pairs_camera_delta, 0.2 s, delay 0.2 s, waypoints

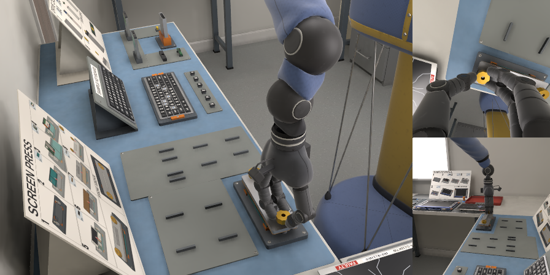R 156 153 889, 7 82 57, -52 -46 72, 18, tips 0 -20 176, 15 21 177, -15 20 177. Camera 703, -7 -82 -57

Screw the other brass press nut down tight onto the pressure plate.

position x=-2 y=+2 z=+0 rotation rx=+1.8 ry=+21.2 rz=+15.2 grip=-14 thumb thumb_x=+0 thumb_y=+17 thumb_z=-7 index index_x=+0 index_y=-14 index_z=-5 middle middle_x=+0 middle_y=-12 middle_z=-4
